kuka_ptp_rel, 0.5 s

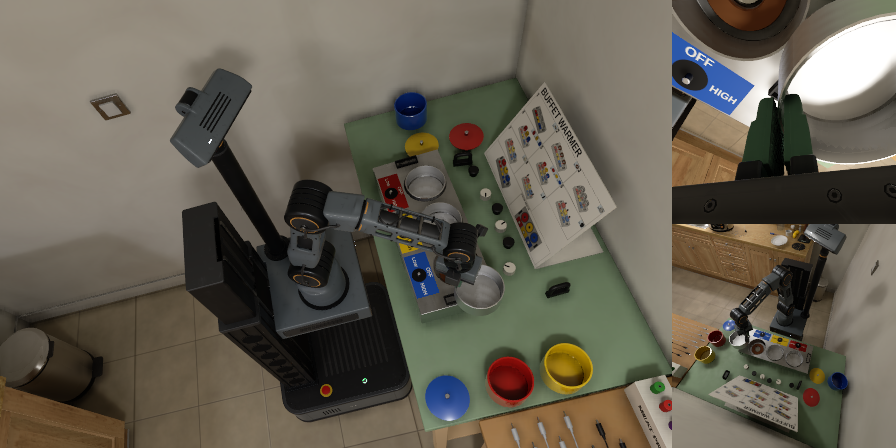R joints 25 5 105 0 70 -76, 416 -164 1029, -1 0 -100, 78 -62 0, 6. Torso joints 428. Base. Camera 221 -650 2240, -5 51 -86, 97 -20 -17

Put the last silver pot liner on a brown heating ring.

PTP_REL {A1 -13.68, A2 -6.66, A3 10.78, A4 0.11, A5 -4.12, A6 13.63}
GRIP(0.3)
